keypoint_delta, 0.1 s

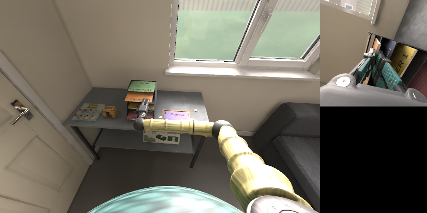R -108 623 727, 9 1 100, 0 100 -1, 6. Base. Head -11 43. Camera 808, 0 68 73, 100 0 0

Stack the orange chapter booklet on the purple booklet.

R495500451502504500502493500 B500500500
